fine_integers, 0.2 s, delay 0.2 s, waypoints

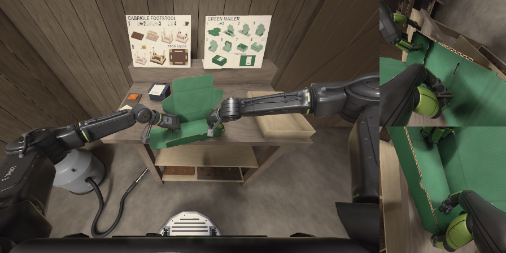R 518 -141 919, 12 -39 -91, 75 64 -17, 50, tips 15 14 124, 23 78 125, 7 80 125, -10 41 66, -21 39 59. L 541 85 879, 44 -2 -90, 3 100 0, 0, tips 14 -33 124, 22 -44 123, 5 -46 122, -10 -44 55, -22 -42 51. Base. Head 0 49. Camera 99 -1 1409, 66 0 -75, 0 -100 0
51824,-14120,91882,11420,25916,-4510,4999,1471,1393,12426,2333,7814,12540,673,7970,12480,-952,4066,6554,-2141,3893,5947,54095,8464,87865,454,26906,-122,0,1352,-3315,12365,2190,-4355,12311,546,-4585,12181,-989,-4406,5542,-2187,-4213,5088,0,0,0,-15,8508

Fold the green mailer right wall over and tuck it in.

51912,-13409,91541,14130,24479,-3893,2625,1520,2417,12346,2333,7255,12492,606,7441,12486,-1048,4067,6074,-2059,3944,5518,53823,8650,86572,461,27128,-115,0,2076,-7273,10184,1656,-2809,11441,463,-3375,11351,-1008,-4360,5648,-2122,-4137,5086,-2,-8,-8,-4,8483
